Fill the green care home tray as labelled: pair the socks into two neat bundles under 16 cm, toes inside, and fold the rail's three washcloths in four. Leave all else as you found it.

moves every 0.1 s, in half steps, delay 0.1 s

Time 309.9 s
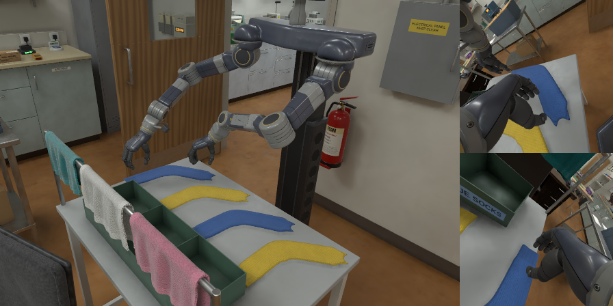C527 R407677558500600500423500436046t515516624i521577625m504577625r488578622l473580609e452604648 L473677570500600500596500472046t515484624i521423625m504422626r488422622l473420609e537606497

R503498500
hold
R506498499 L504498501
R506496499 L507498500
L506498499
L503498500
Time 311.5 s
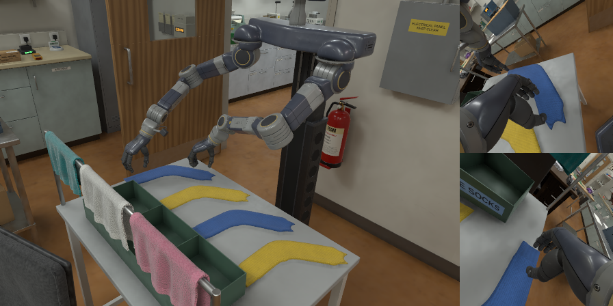C527 R405683561500600500423500436046t515516624i521577625m504577625r488578622l473580609e454608647 L472683573501600500596499472046t515484624i521423625m504422626r488422622l473420609e536610501

R500532503 L502532504
R503532502 L502532501
R503528500 L503528500e500508507
R502520501 L503522500
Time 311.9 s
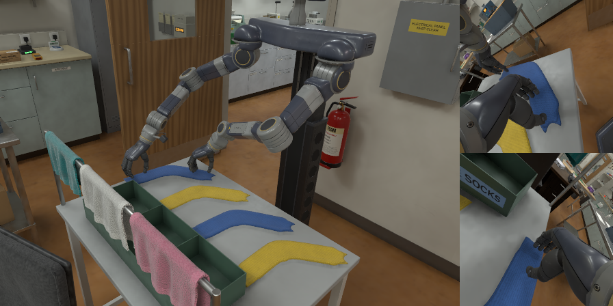C527 R405690561501600500423500436046t515516624i521577625m504577625r488578622l473580609e454610646 L472690574500600499596500471046t515484624i521423625m504422626r488422622l473420609e537613503

R503512500 L501512498
R503506500 L503506500
L503502500
hold
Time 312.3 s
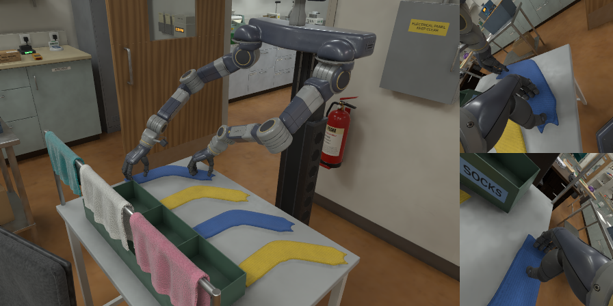C527 R404694561500600500423500436046t515516624i521577625m504577625r488578622l473580609e455612644 L472694574500600499596500471046t515484624i521423625m504422626r488422622l473420609e537614504

hold
R503500500 L503502500
R503504500 L503504500
hold
L503502500
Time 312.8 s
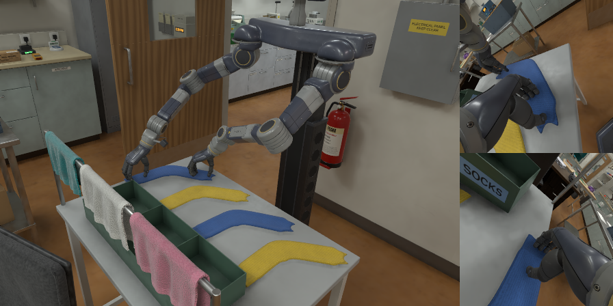C527 R404694561500600500423500436046t515516624i521577625m504577625r488578622l473580609e455612644 L472694574500600499596500471046t515484624i521423625m504422625r488422622l473420609e537614504

hold
Rm500500501
Rt501504500i500497500m500497500r500496500l500496500 Lt500496500i500503500m500504500r500504500l500504500
Rt501505500i500496500m500496500r500495500 Lt500495500i500504500m500505500r500505500
Ri500496500m500495500r500495500l500496500 Lt500495500i500504500m500505500r500505500l500504500
Rt500504500i500496500m500496500r500495500l500496500 L504502501t500496500i500504500m500505500r500505500l500504500
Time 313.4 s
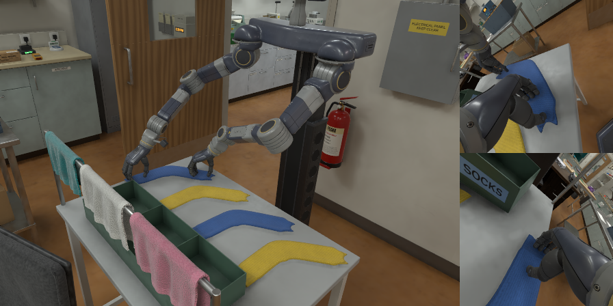C527 R404694561500600500423500436040t515519624i521574625m504574625r488574622l473576609e455612644 L471694574500600499596500471040t515480624i521426625m504426625r488426622l473424609e537614504

Rt500504500i500496500m500496500r500495500l500495500 Lt500496500i500504500m500505500r500505500l500505500
Rt500504500i500496500m500496500r500495500l500495500 Lt500496500i500504500m500505500r500505500l500505500
Rt500505500i500496500m500496500r500495500l500495500 Lt500496500i500504500m500505500r500505500l500505500
Rt500505500i500496500m500496500r500495500l500495500 Lt500496500i500504500m500505500r500505500l500505500
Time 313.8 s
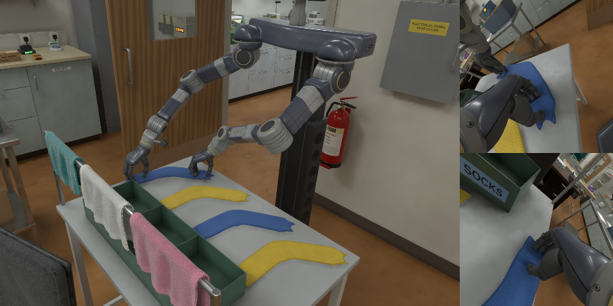C527 R405694561500600500423500436034t515521624i521570625m504570625r488568622l472571609e455612644 L472694574500600499596500471032t515477624i521429625m504431625r488431622l473429609e537614505

Rt500505500i500496500m500496500r500495500l500495500 Lt500496500i500504500m500505500r500505500l500505500
Rt500506500i500496501m500496501r500494500l500495500 Lt500495500i500504500m500505500r500505500l500505500
Ri500496500m500496500r500494500l500495500 Lt500495500i500504500m500505500r500505500l500505500
Rt500507500i500495500m500495500r500494500l500495500 Lt500495500i500504500m500505500r500505500l500505500
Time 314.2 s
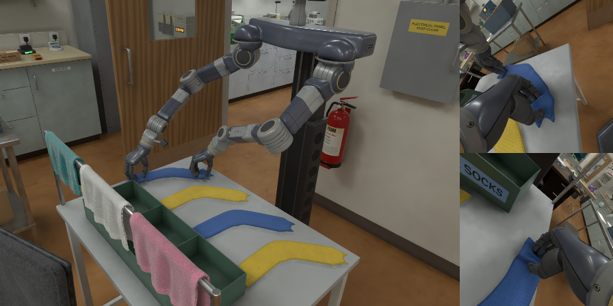C527 R405694561500600500423500436025t515525625i521565625m504565625r488562622l472565609e455612644 L472694574500600499596500471023t515472624i521434625m504436625r488438622l472435609e537614505

Rt500507500i500494500m500495500r500494500l500494500 Lt500495500i500505500m500505500r500505500l500505500
Rt500508499i500495500m500495500r500494500l500494500 Lt500495500i500505500m500505500r500505500l500505500
Rt500509499i500494500m500495500r500494500l500494500 Lt500495500i500505500m500506500r500506500l500505500
Rt500508499i500494500m500495500r500494500l500494500 Lt500495500i500505500m500506500r500506500l500506500
